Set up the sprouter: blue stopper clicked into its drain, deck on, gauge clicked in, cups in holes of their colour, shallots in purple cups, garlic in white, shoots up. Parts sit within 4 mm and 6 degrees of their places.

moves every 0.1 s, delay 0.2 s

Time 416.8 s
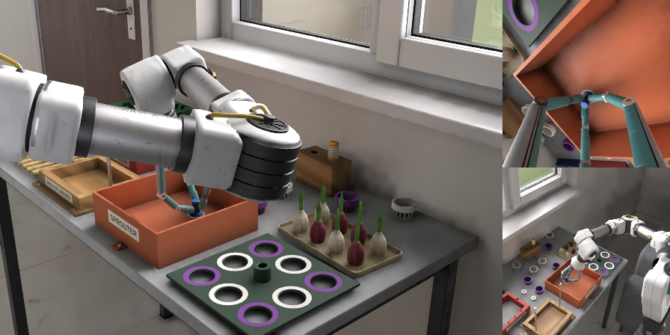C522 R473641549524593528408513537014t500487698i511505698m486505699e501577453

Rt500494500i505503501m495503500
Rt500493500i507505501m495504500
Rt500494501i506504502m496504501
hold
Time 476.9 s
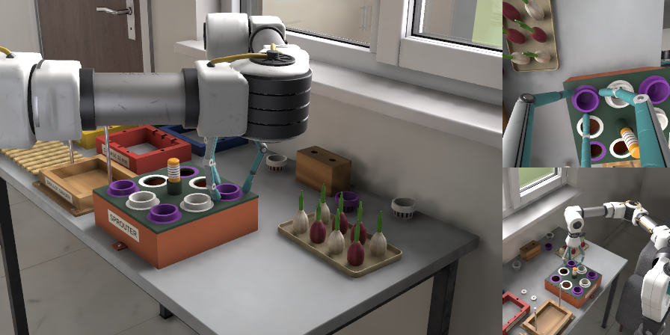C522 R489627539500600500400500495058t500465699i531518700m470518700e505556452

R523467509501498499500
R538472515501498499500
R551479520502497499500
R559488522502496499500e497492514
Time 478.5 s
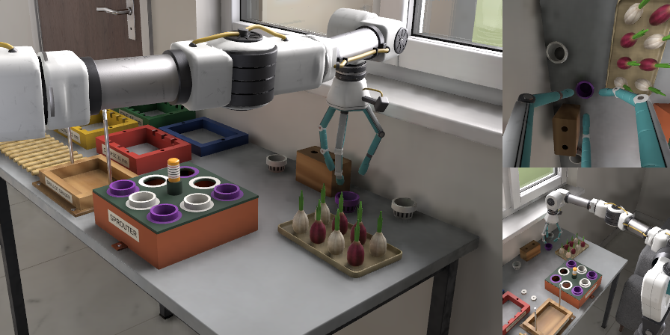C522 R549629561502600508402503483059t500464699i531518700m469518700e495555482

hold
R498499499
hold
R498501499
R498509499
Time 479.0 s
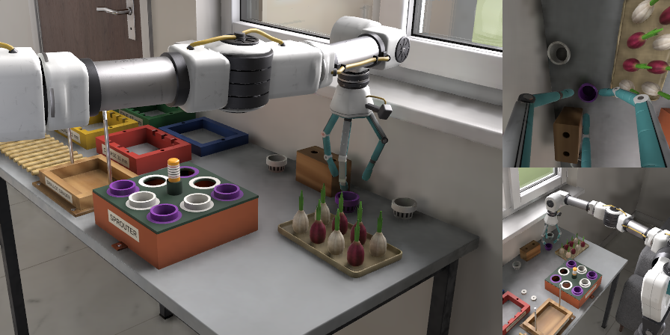C522 R551632562503600509402504482059t500464699i531518700m469518700e494556484

R498519498499500499500
R498524498
R498523498t500502500i497498500m503498500
R497515499t500505500i495497500m505497500
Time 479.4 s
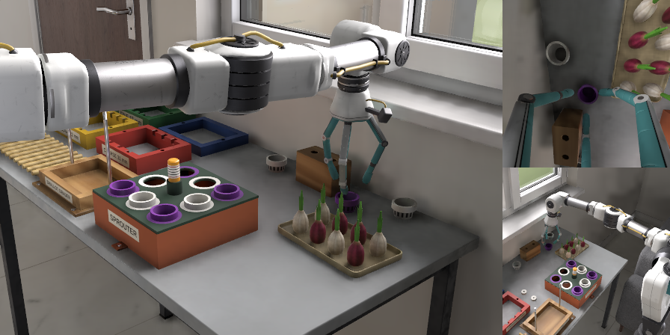C522 R551635562503600509402504482059t500464699i531518700m469518700e494558484

R497509499
Rt500505500i495497500m505497500
Rt500505500i495497500m505497500
Rt500501500i498499500m502499500
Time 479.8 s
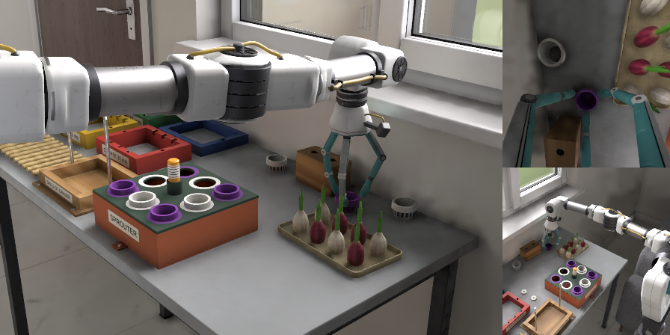C522 R551641561503600508402505482050t500468699i527516700m473515700e493561485

Rt500505499i493496498m507496498
Rt500508497i488494496m511494496
Rt500508498i489494497
hold
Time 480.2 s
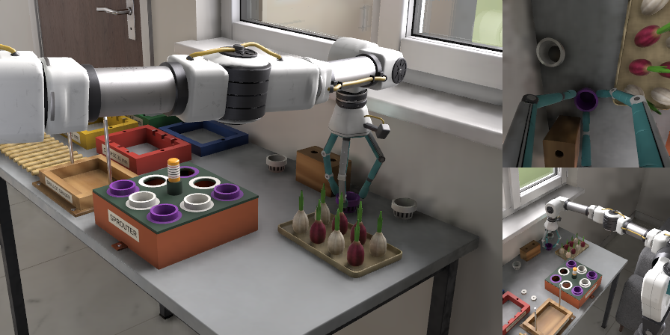C522 R551642561504600508402505482047t500470700i526515700m475515700e493561485

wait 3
R497498499
hold
R497498498
hold
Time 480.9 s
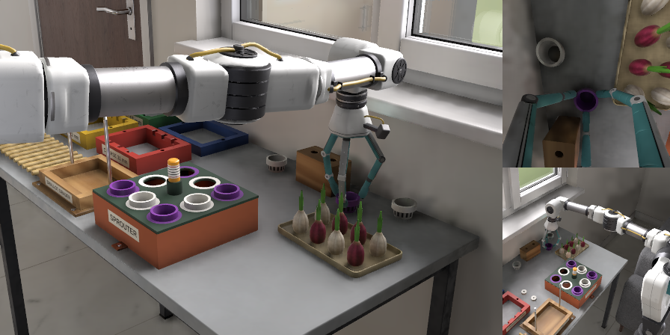C522 R551642561503600508402505482045t500470699i525514699m475514699e493561485

hold
hold
hold
R495485500
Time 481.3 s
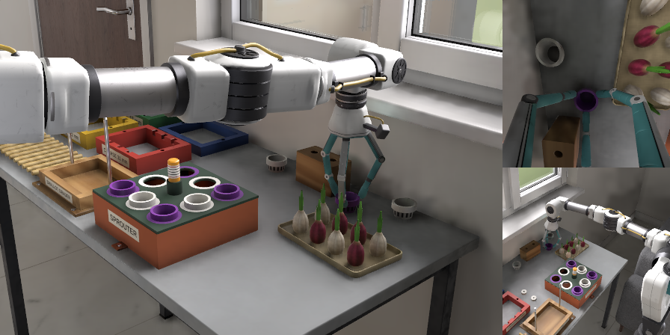C522 R551642561504600508402505482045t500470699i525514699m475514699e493561484

R491472500
R477460501
R462458501
R446461502500500501500
R436467502
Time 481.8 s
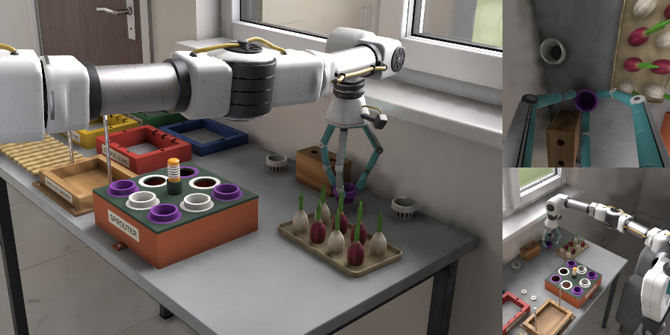C522 R549637562504600508402505482045t500470699i525514699m475514699e495558481

R430472503
R428477503
R427480503
R426484503500500501500
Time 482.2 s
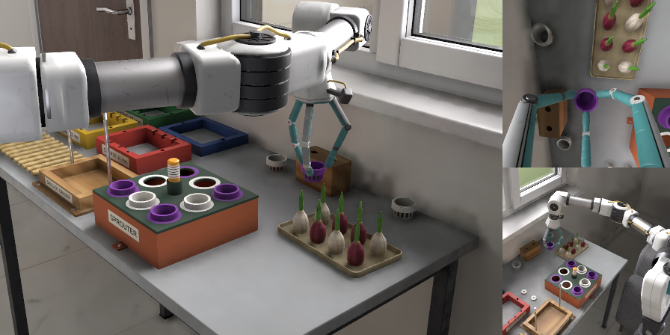C522 R530624563504600508402505482045t500470699i525514699m475514699e500553471

R425487503
R425490504
R425493504
R425496504i490493497m510495498
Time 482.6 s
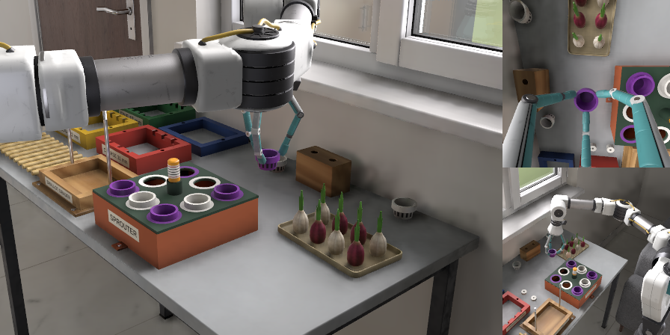C522 R506618564504600508402505483045t500471699i525514699m475514699e501551469

R428500504
R432503504500500501500
R444507503
R457509502
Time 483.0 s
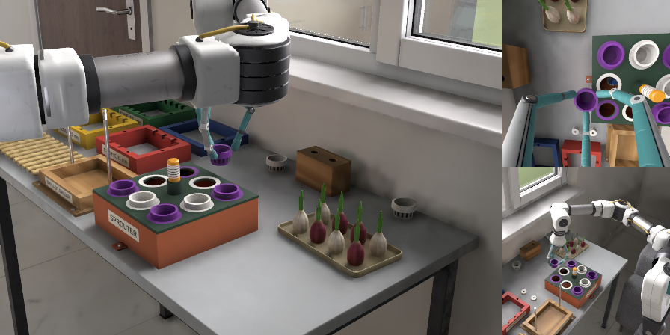C522 R485617565503600508402505483045t500470699i525514699m475514699e499550473

R474507501
hold
hold
hold
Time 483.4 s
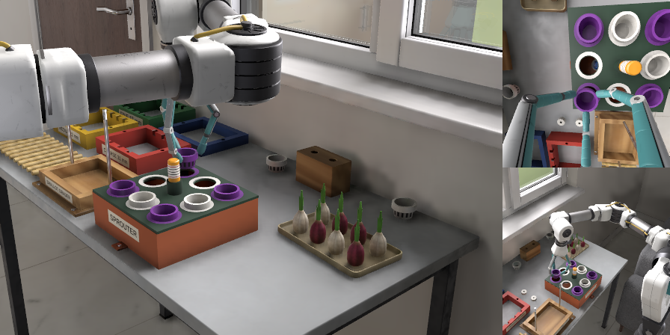C522 R466620567503600508402504483045t500470699i525514699m475514699e497552478

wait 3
R500499500
hold
R500500501
hold
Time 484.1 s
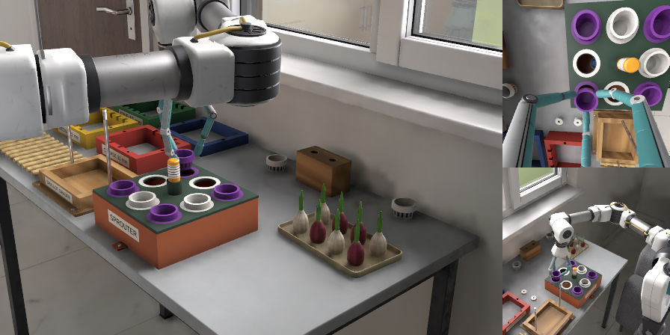C522 R466620567502600508402504483045t500470699i525514699m475514699e497552478

hold
hold
R498507500
R498514500
R498519499
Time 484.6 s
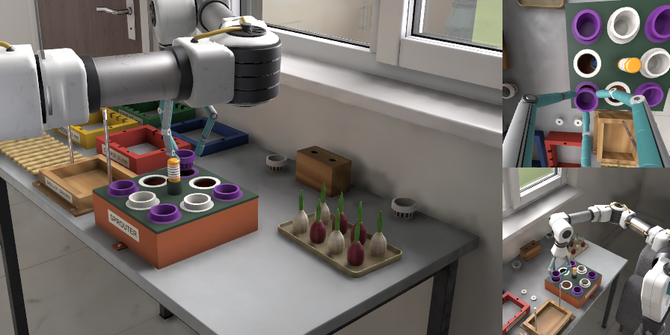C522 R466620567502600508402504483045t500470699i525514699m475514699e497552478

R498517500t500505499i492495498m508496498
R499512500t500502500i497498500m503499500
R499507500t500499500i501500500m499500500
Rt500499500i501501500m499501500
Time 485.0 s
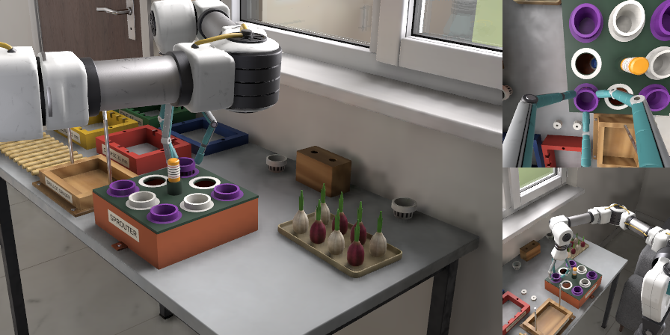C522 R466625567502600508402504483045t500470699i525514699m475514699e497555478

Rt500498500i502501500m498501500
Rt500498500i502501500m498501500
Rt500496500i504502500m497502500
Rt500498500
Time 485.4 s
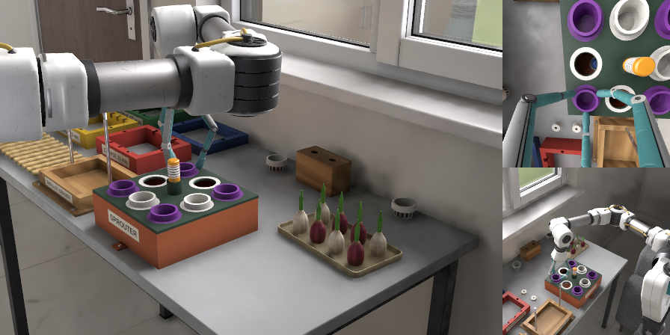C522 R466627567503600508402504483050t500468699i527515700m473515700e497556478

Ri504502500
R499493500
R499482501500499499500
R505472507500497498500t500505500i495497500m505497500
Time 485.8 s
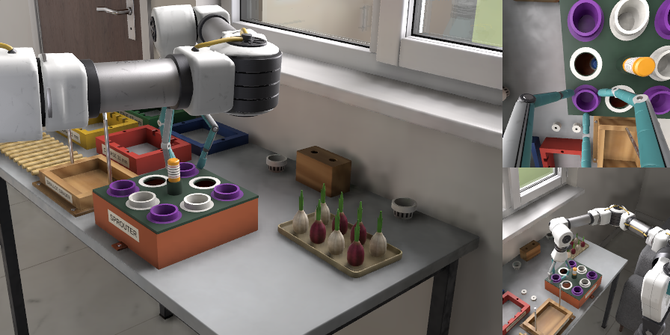C522 R466627567502600508402504483056t500466699i530517699m471517700e497556478

R513469516500495497500t500510500i490495500m510494500
R524474527501492496500t500511500i489494500m511494500
R535483537501489494500t500511500i489494500m510494500
R542493542501486493500t500504500i496498500m505497500
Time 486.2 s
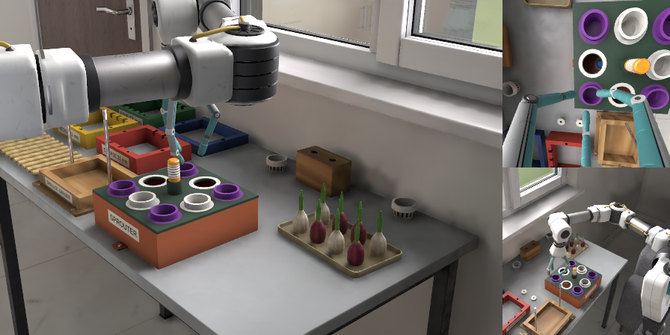C522 R468621569504600508402505480046t500471699i527515700m475514700e496552479

R545501546501485492500t500504500i496498500m503498500
R545507546501484492500i496498499m504498499
R545512546502484491500t500506498i491495497m509495497
R545516545502484491500t500499500i499500500m501500500
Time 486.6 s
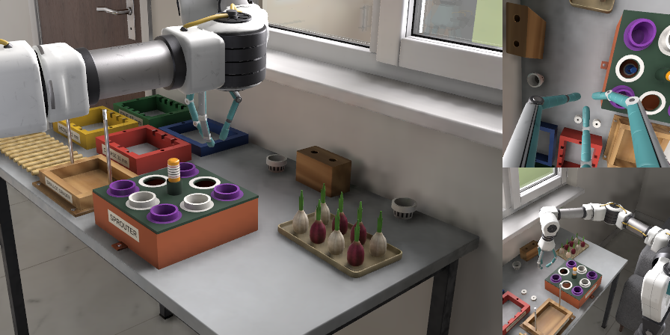C522 R483617583509599510407512464025t500481699i517510699m485509700e492549487

R544520545502484491500t500503499i497498499m503498499
R542523543502485491500t500498502i503502502m495503502
R539525540502487492500t500501500i498499500m501499500
R533525534502489493500t500499501i503501501m496502501
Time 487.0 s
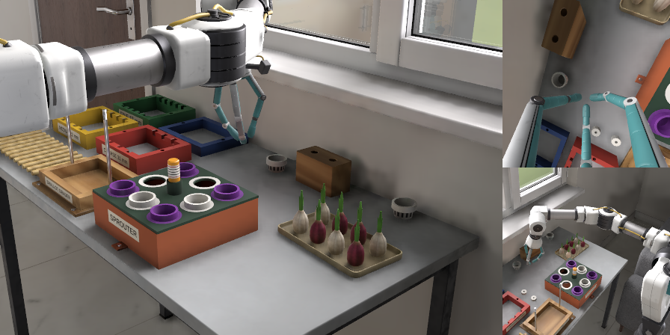C522 R498623599516598513417520448016t500484698i512507698m489506698e485551498

R526522526501492495500
R516516517
R508509508501498498500
hold
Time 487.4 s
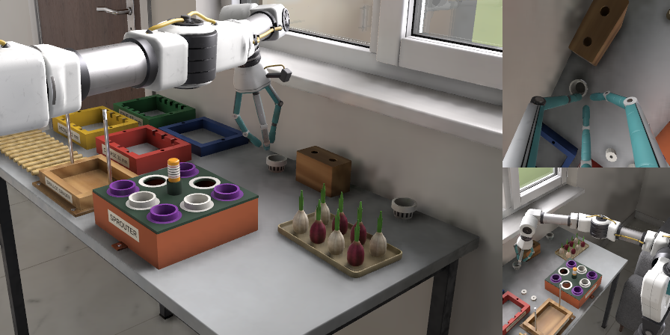C522 R510631610520597516425526439020t500483699i514508699m486508699e473555510

hold
hold
hold
R498499499
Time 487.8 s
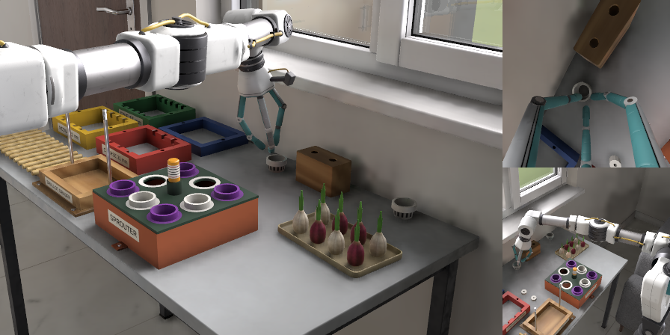C522 R512632611521596517426527438021t500483699i515508699m485508699e469556513

hold
hold
R497499498
hold
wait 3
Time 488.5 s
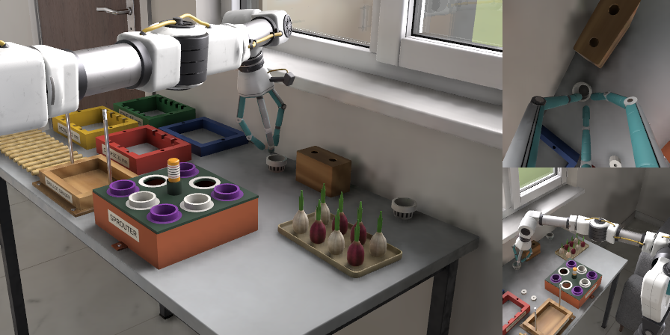C522 R511633611521596518426527438021t500483699i515508699m485508699e470556513

R498509499500499499500
R497518499
R497524499
R498522499t500503500i498499500m502499500
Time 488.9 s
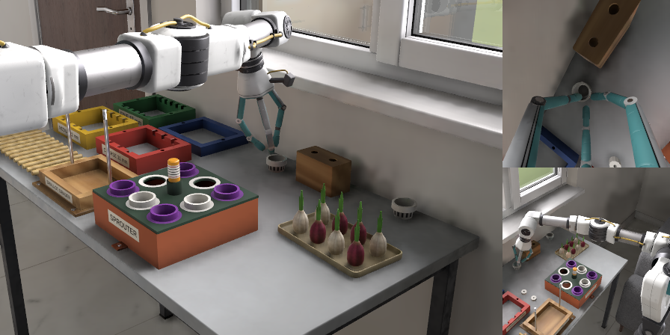C522 R512634611521596518426527438021t500483699i515508699m485508699e470557512

R499515499t500505500i496498500m504498500
R498509499t500505500
Rt500505500i496498500m504498500
Rt500505500i496498500m504498500
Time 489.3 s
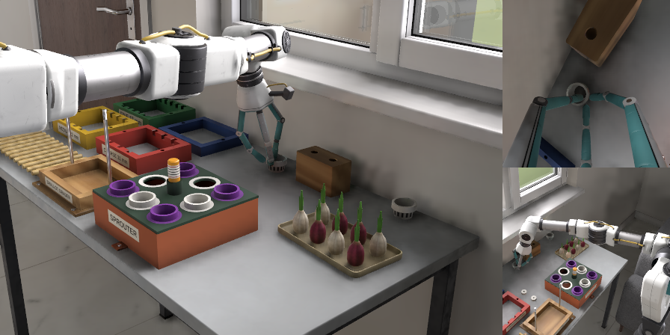C522 R511641611521596518427528438016t500486699i513507699m487507699e468561513

Rt500505500i496498500m504498500
Rt500501500i496498500m504498500
Rt500502499i498498499m502498499
Rt500506497i493495497m507495497
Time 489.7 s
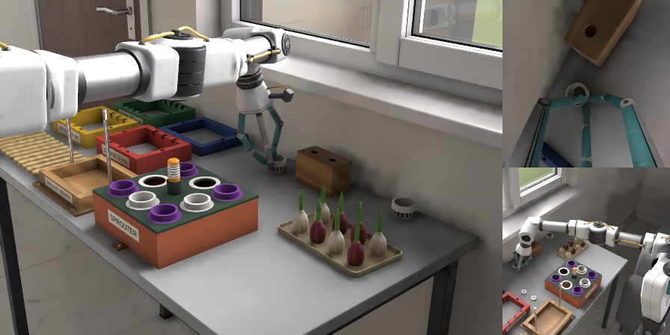C522 R511642611521596518427528438007t500491700i509505700m491505700e468561513

Rt500508497
Rt500508497i493495497m507495497
R498492498
R497480497t500507498
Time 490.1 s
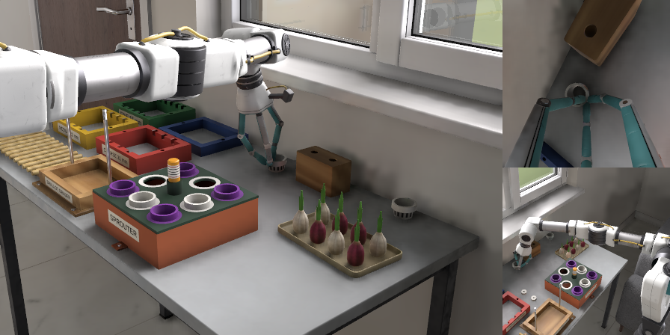C522 R511642611521596518427528438003t500492699i507505699m493505699e468561513

R492468492i495494497m506494497
R482460483
R472458474
R463461464
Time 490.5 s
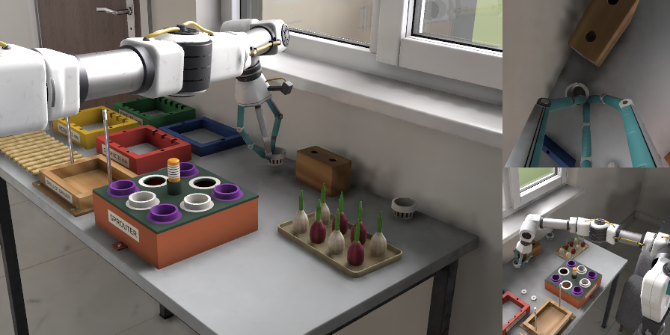C522 R510636610521596518427528438003t500492699i506504699m494505699e471559511

R457466459500500501500
R453471455
R451475454i496494498
R450478454
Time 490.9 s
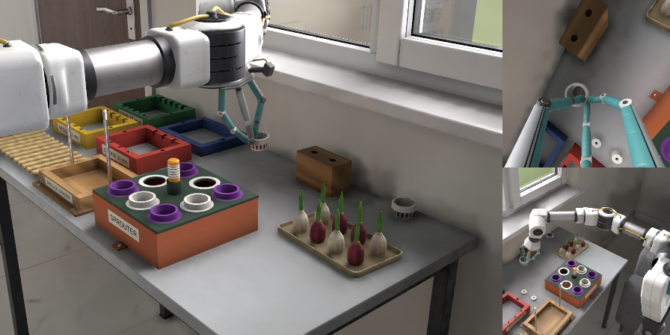C522 R499624599522596519427529438003t500492699i506504698m494504699e485552498

R450482453e517485471
R449485453
R449488453
R448492453
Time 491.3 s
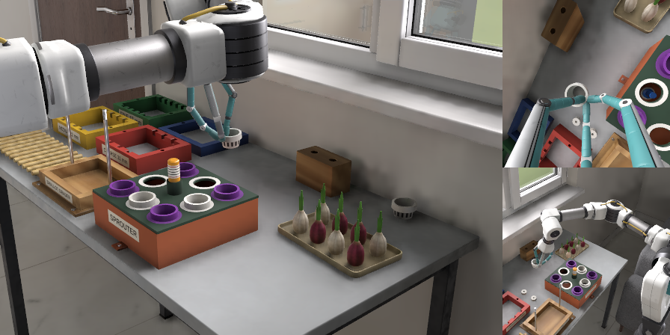C522 R483617584522596519427529438003t500492699i506504699m494504699e492546486

R449496453i497494498m505494497
R449500452
R450504453
R453509456
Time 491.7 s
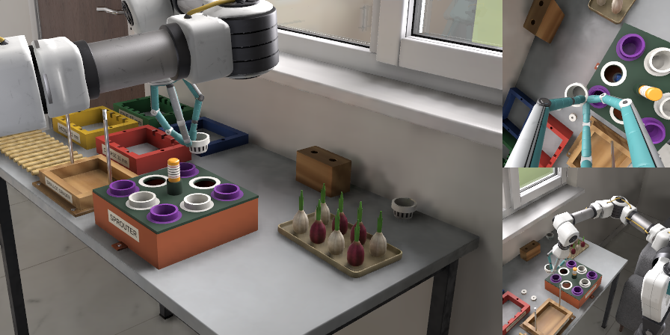C522 R466615569522596519427529438003t500492699i506504699m494504699e496543479

R459513462
R467515470
R477512479
R486507489i498494499m504493498
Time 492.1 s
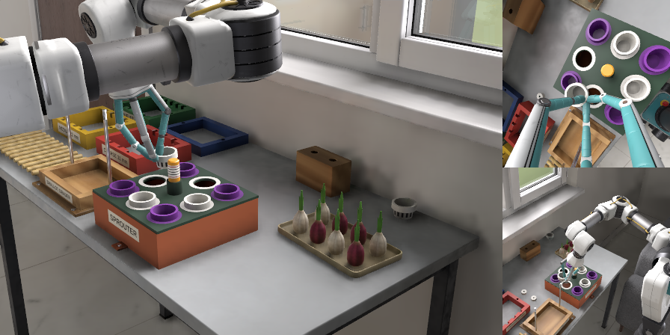C522 R452618555521596519427528438003t500492699i506504699m494504699e497543477

hold
hold
R499500500
hold
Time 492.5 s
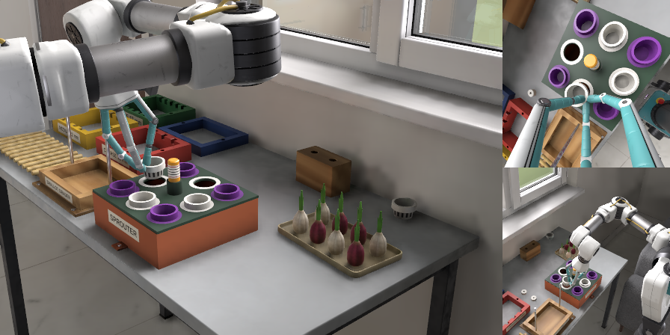C522 R447620551521596518427528438003t500492699i507504699m493504699e497545478

hold
R499499500
R499499501
hold
hold
R499499501
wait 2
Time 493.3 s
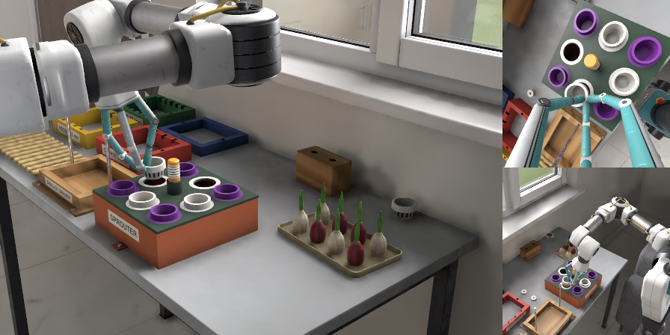C522 R447621551521596518427528438003t500492699i507504699m493504699e497545478

hold
R499503502495500501500
R499507503490500502500
R499512504490500502500
R498515502
R498514500e499505502
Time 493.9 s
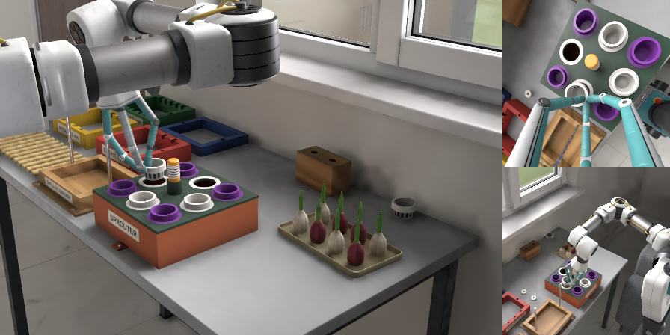C522 R448622551520597514426524437003t500492699i507504699m493504699e496546479

R498511500t500506498i498496498m503495498
R499507500t500502499i499499499m501498499
R499504501t500499500i501500500m499500500
R499502500t500499500i501501500m499501500
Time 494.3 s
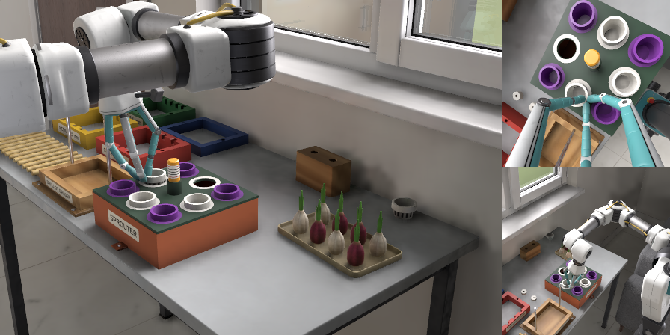C522 R447626551519598508426520436003t500492699i507504699m493504699e495547482

Rt500498500i502501500m498501500
Rt500498500i503501500m498501500
Rt500494500i505503500m495503500
Rt500494500i506503501m493504501
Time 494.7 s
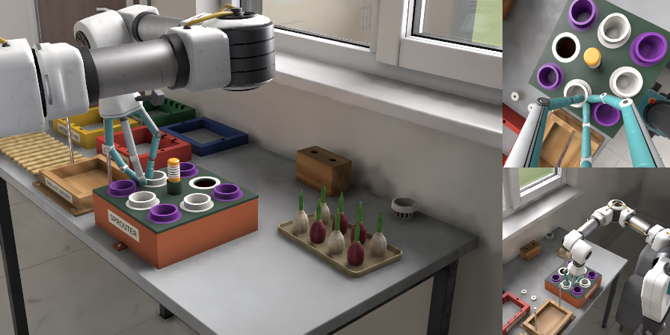C522 R447628551519598509426520436006t500490700i507505699m492505699e495548482

Rt500496500m492504501
R499497500m493504501
R499487500m494504501
R501473500500502499500
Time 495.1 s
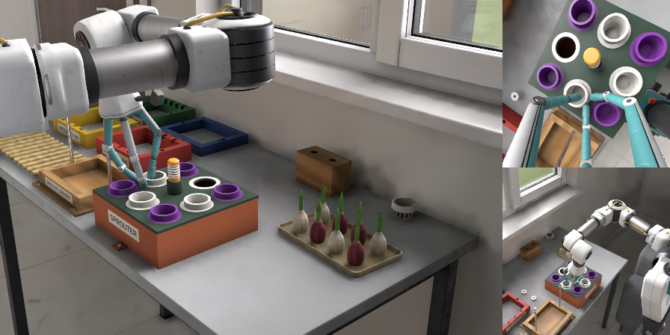C522 R447628551519598509426520436018t500483700i514508700m488507699e495548482

R509458500501504499500m500500501
R520450499502506499500m503498500
R536452498503507499500
R549460496503508499500
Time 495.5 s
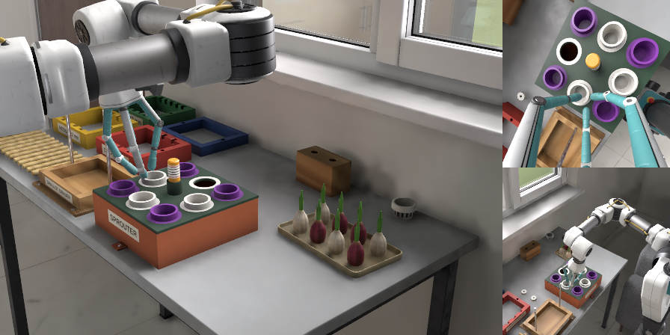C522 R448621551519598509425520437023t500483700i514508700m482510700e495544481

R559470496504509499500
R564480496504510499500
R567488496505511499500
R567494496505511498500
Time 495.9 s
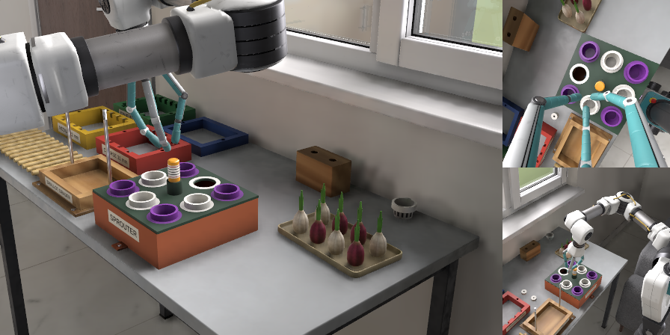C522 R463607550521597510420523444021t500483700i514508700m485509700e499538471

R568500496505512498500
R568503496505512498500
R568506496505512498500
R567509496505512498500e505508476
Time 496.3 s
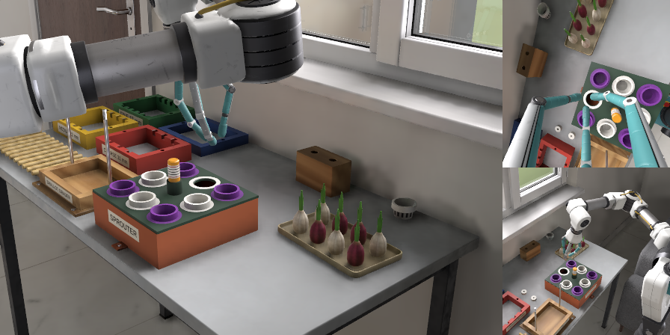C522 R485605549523596513414527456021t500483700i514508700m485509700e503539458

R567511497505512498500e504508480
R567513497505513498500
R566515497505513498500
R566517497505512498500
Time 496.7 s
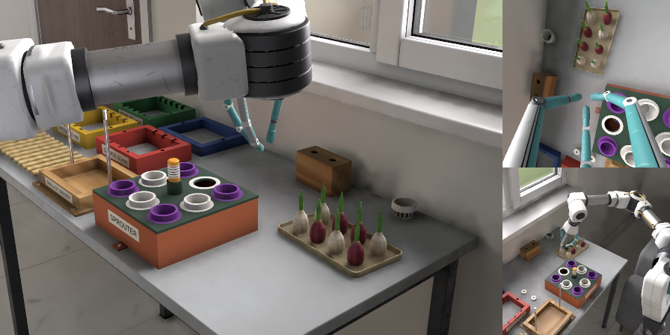C522 R508607548527595515409530470021t500483700i514508700m485509700e505542450

R565518498505512498500
R565520498505512498500
R564521499505511498500
R564522499505511498500
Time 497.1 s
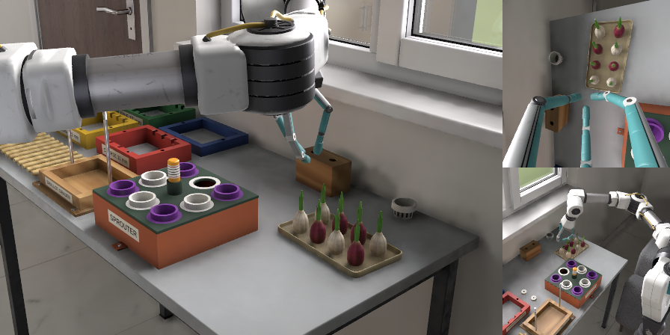C522 R531613547530594515406532485021t500483700i514508700m485509700e505546446

R563524500505510498500
R562526500504510498500
R559527501504509498500
R554527501503508498500
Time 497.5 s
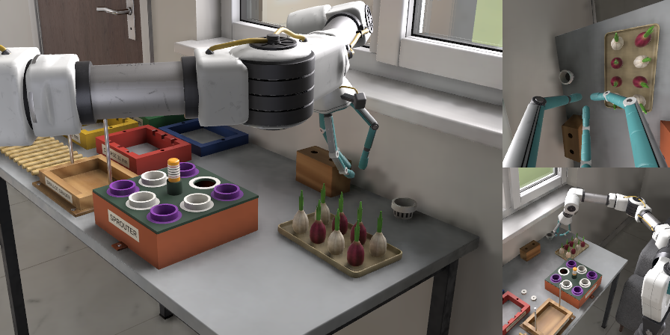C522 R550620546533593516406533497021t500483700i514508700m485508700e505551448

R545524502503506498500
R534520501502504498500
R520512501
R509505500501502499500
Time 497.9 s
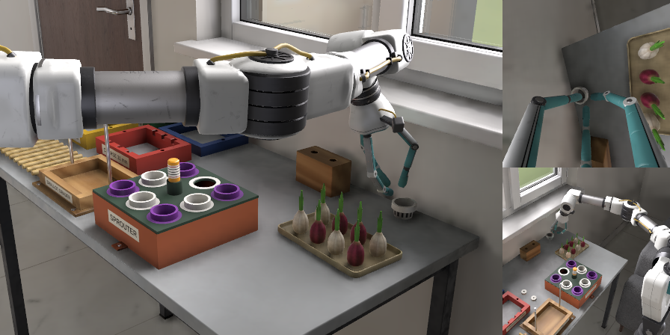C522 R572630547535592516406534509021t500483700i514508700m485508700e504556455

hold
R499498500
hold
hold
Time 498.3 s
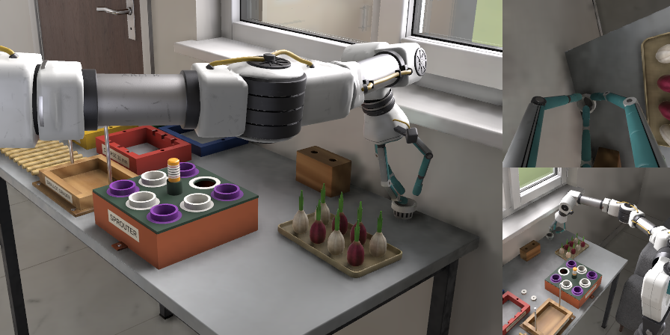C522 R578633547537592517407535512021t500483700i514508700m485508700e503558459

hold
hold
R498497500
hold
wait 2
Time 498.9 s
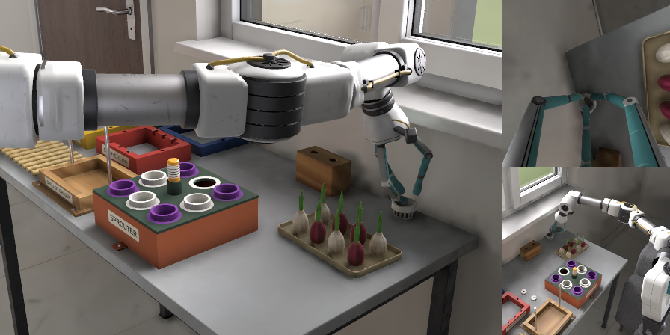C522 R578633547537591517407535512021t500483700i514508700m485508700e503558458

hold
R502508502
R506517504500499500500
R508523505
R507522504t500503500i497499500m503499500
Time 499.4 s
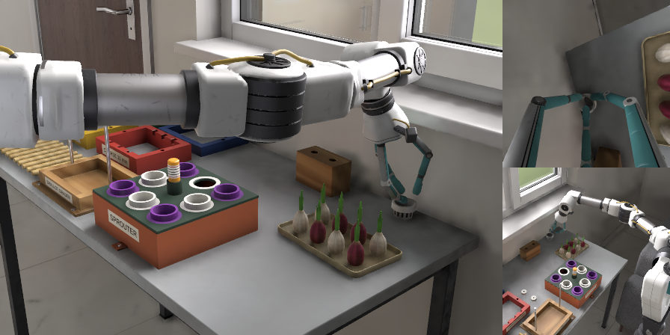C522 R578633547537591517407535512021t500483700i514508700m485508700e503558459

R505514503t500505500i495497500m505497500
R502508502t500505500
Rt500505500i495497500m505497500
Rt500505500i495497500m505497500
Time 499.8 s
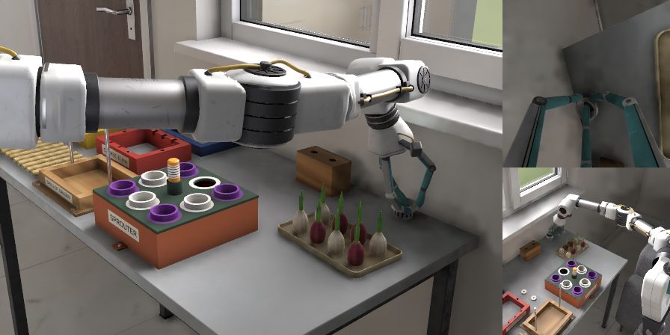C522 R580640548536592517407535511018t500485700i513507700m487508700e502562464

Rt500505500i495497500m505497500
Rt500501499i498499499m502499499
Rt500505498i493497497m508496497
Rt500507497i490495495m511495495
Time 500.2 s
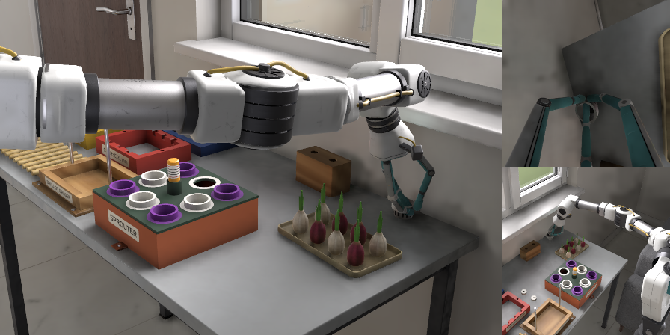C522 R581642549536592517407535511006t500491700i508504700m491505700e501563465

Ri491496496
hold
R497492499t500505498m509495496
R496481499
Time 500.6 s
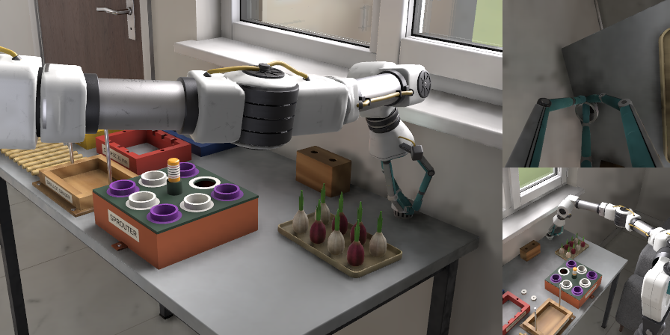C522 R581642549536592517407535511003t500493699i506503699m492504700e501563465

R487470499
R473463499
R458463499
R445466499i491498497m510495496
